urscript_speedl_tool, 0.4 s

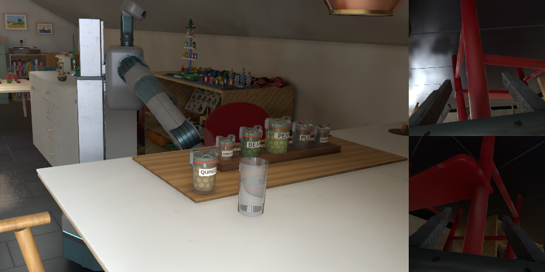R 109 856 2022, 25 70 66, -94 2 33, 100. L 36 854 2307, 37 70 -60, 82 6 57, 100. Base. Camera 1171, 1 24 97, 100 -3 0

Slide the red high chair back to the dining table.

speedl(in_tool([-0.001, -0.001, 0.056, -0.02, 0.01, 0.01]), a=5) # right
rq_move(135) # right
speedl(in_tool([0.001, 0.001, 0.055, 0.00, 0.00, 0.01]), a=5) # left
rq_move(135) # left
set_base([0.000, 0.000, 0.000])
